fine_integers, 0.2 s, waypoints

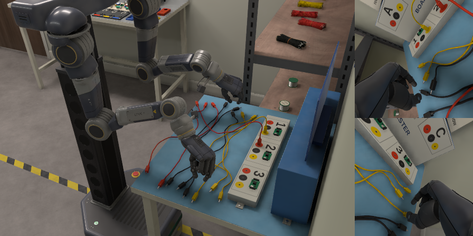R 509 -220 59, 3 -35 -94, 100 -5 5, 9, tips 15 30 124, 15 64 125, 6 43 74, -10 41 66, -21 39 59. L 461 229 57, 3 36 -93, -100 -6 -5, 8, tips 15 -30 124, 15 -64 125, 6 -43 74, -10 -40 66, -22 -39 59. Base. Camera 850 -964 896, -39 70 -59, 89 45 -5
50920,-22050,5853,20714,19462,-3281,888,1485,2961,12413,1519,6370,12511,628,4329,7409,-980,4059,6578,-2100,3928,5945,46085,22939,5735,-20706,19405,3313,834,1538,-3016,12429,1545,-6369,12531,645,-4330,7423,-960,-4004,6606,-2157,-3904,5945,0,0,0

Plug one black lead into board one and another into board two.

49470,-25123,5006,19593,18865,-4876,881,1526,2901,12411,1504,6344,12503,616,4339,7431,-982,4056,6528,-2072,3930,5956,43968,24046,4887,-19635,18878,4908,857,1503,-2934,12428,1459,-6393,12523,613,-4340,7386,-964,-4003,6616,-2141,-3906,5954,-15,6,-1
